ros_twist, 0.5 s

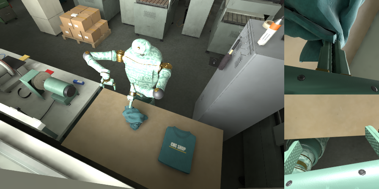R 358 -240 222, 0 0 -100, 17 -98 0, 110. L 443 31 151, 69 8 -72, 72 9 69, 3. Base. Camera 1019 372 1283, -55 -21 -81, -38 92 2

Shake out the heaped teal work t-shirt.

right_twist: {linear: {x: 0.000, y: 0.000, z: 0.000}, angular: {x: 0.00, y: 0.00, z: 0.00}}
right_gripper: {position: 0.110}
left_twist: {linear: {x: 0.003, y: 0.004, z: 0.142}, angular: {x: -0.03, y: 0.25, z: -0.05}}
left_gripper: {position: 0.000}
cmd_vel: {linear: {x: 0.000, y: 0.000}, angular: {z: 0.000}}
